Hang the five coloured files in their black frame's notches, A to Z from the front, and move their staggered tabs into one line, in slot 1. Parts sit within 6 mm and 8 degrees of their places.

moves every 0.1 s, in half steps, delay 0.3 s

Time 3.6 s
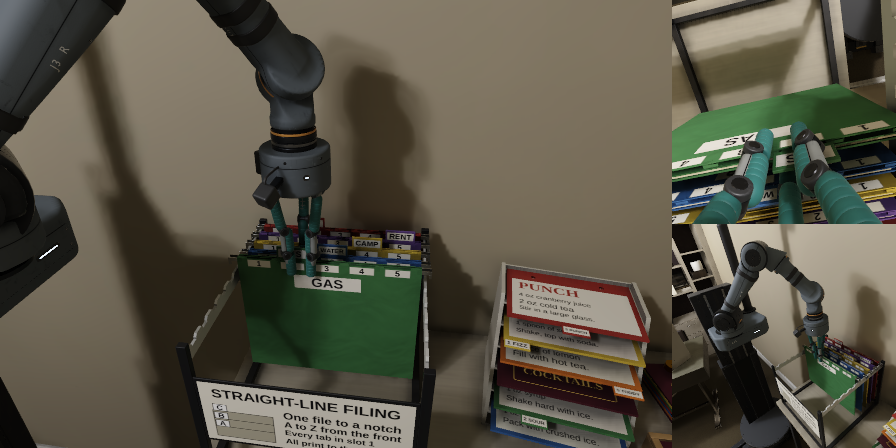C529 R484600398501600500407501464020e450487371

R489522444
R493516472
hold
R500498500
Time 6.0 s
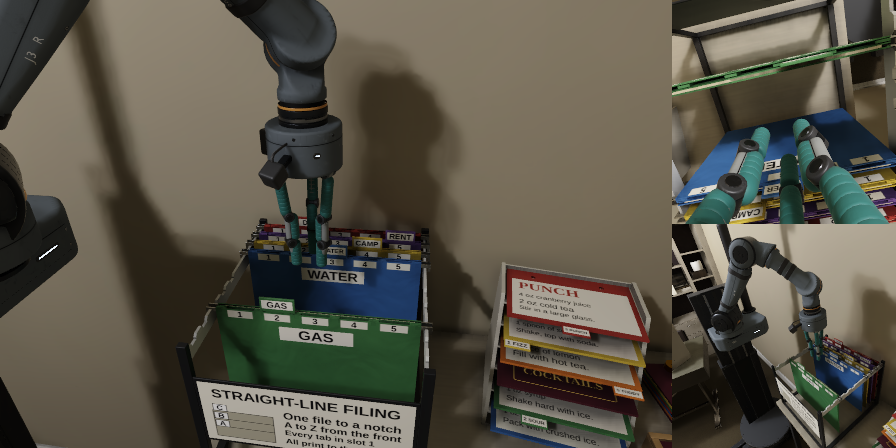C529 R489590395500600500407500464028e448483363

R516506527
hold
hold
hold
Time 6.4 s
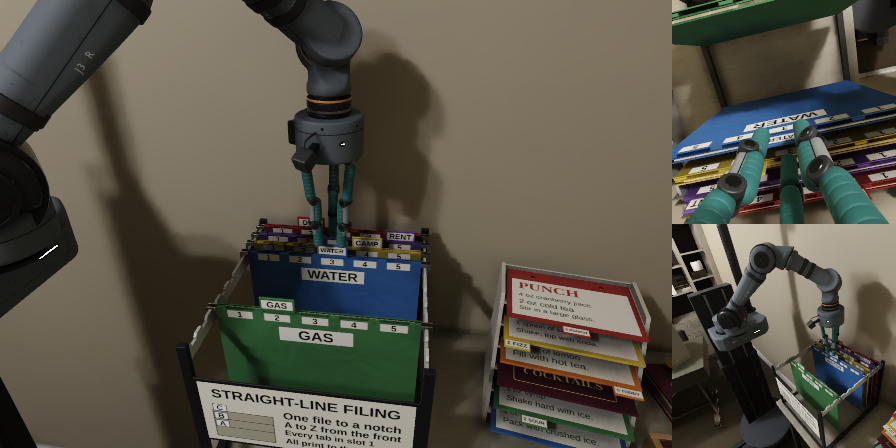C529 R496592410499600500407499464028e455490376

R497526501
R496552503
R497562501
R500556500500500500488
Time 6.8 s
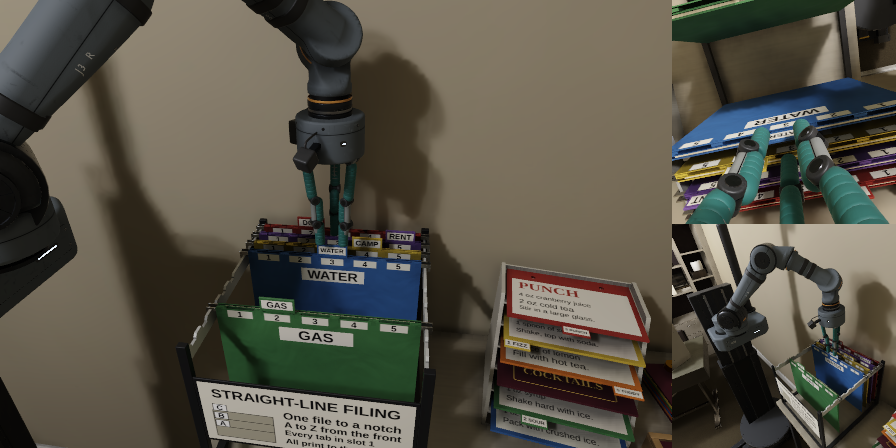C529 R496593410500600500407500464028e455490377

R500534500
hold
R500500500
hold
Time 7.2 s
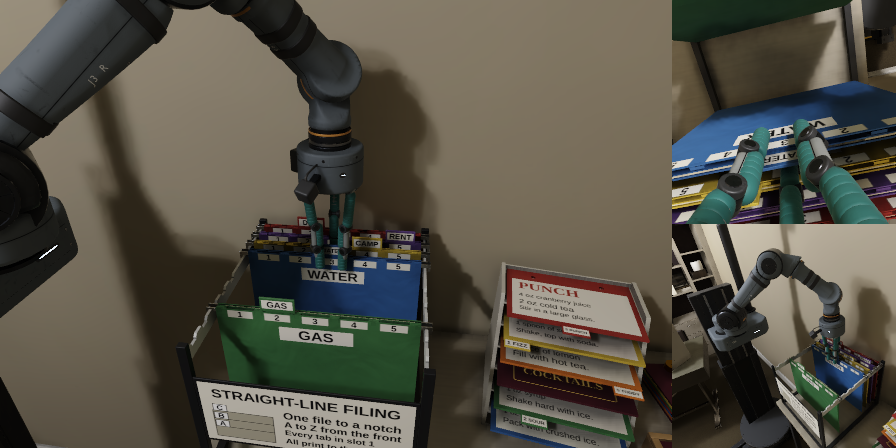C529 R496605410500600500407500464025e459496379

hold
R500496500500500500492
R501484498
R498470490
R490468455
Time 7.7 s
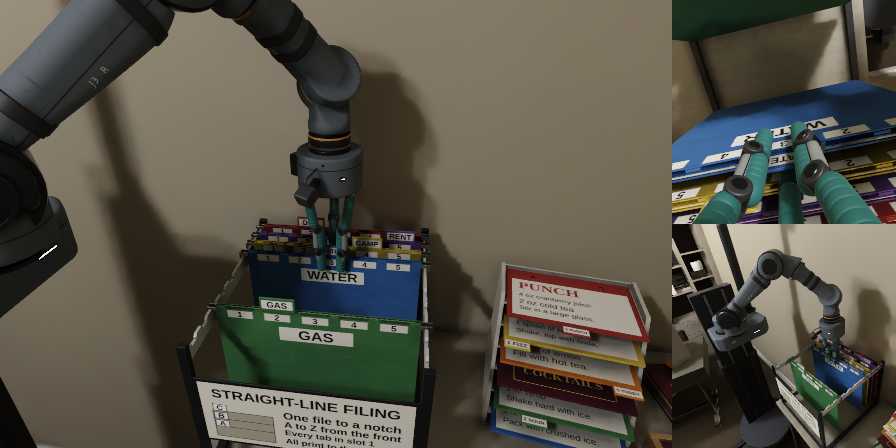C529 R496605410500600500407500464021e459496380

R485476420
R485498415
R489518435e496498456
R495518469
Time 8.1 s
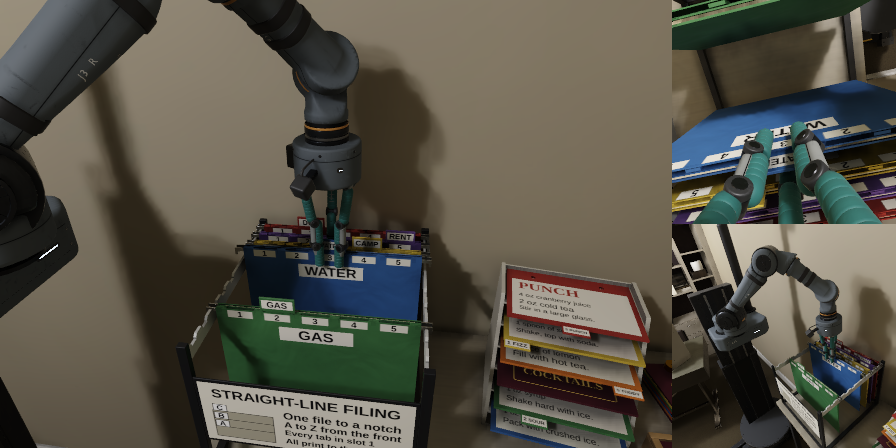C529 R495600404500600500407500464020e457492376

hold
R499500502
hold
R501502498
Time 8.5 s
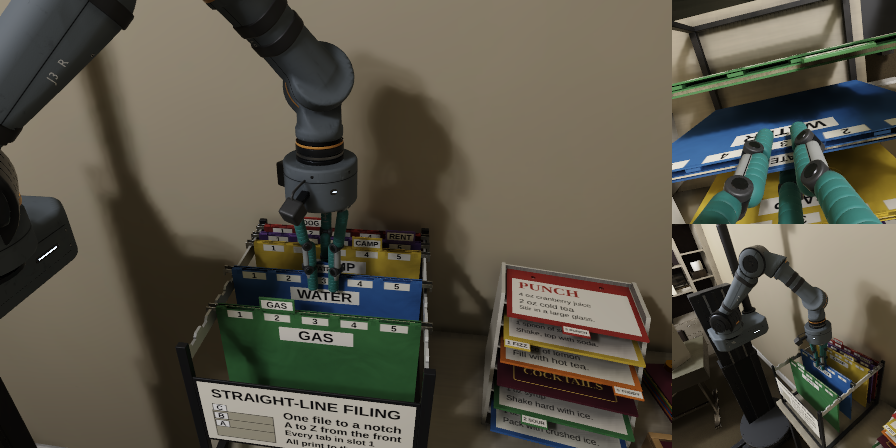C529 R493602392500600500407500464020e455490366

R501510498
R500518500
R500522500
R500520500501500498510
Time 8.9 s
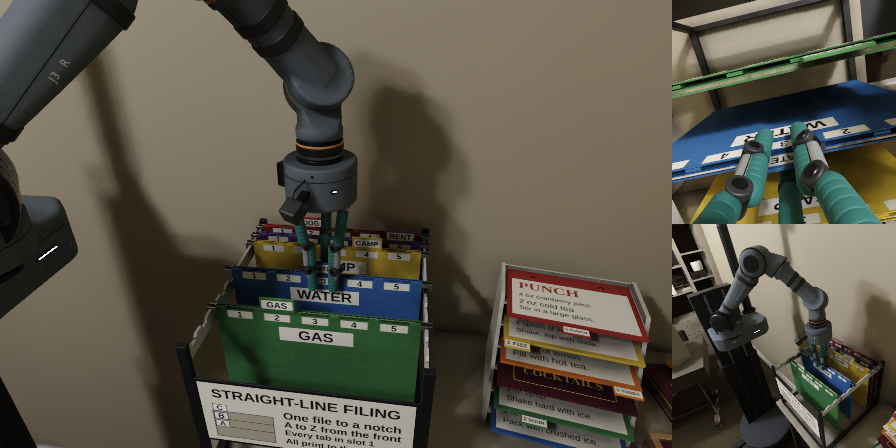C529 R493603392500600500407500464020e456491366

R500512500500500500507
R500504500500500500500
hold
R500498500
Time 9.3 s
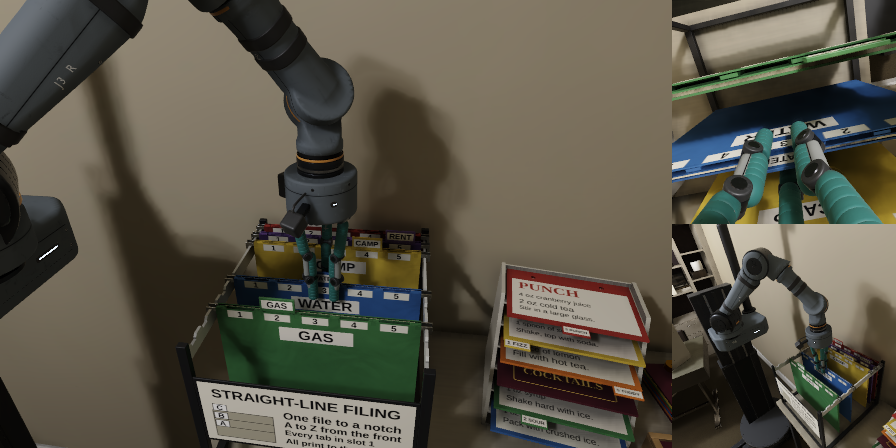C529 R493607392500600500406500465024e457493367

R500484500
R500468500
R500448500
R500436504
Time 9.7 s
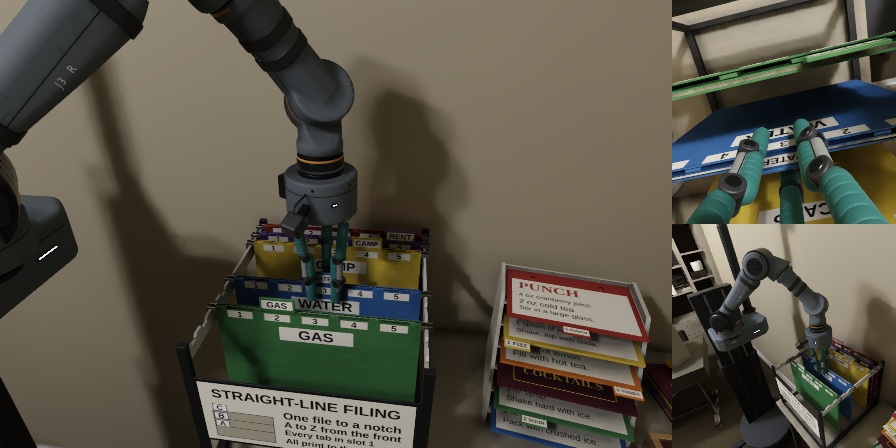C529 R493607392500600500406500465028e457493367

R506438534
R512452568
R516478592
R518500597
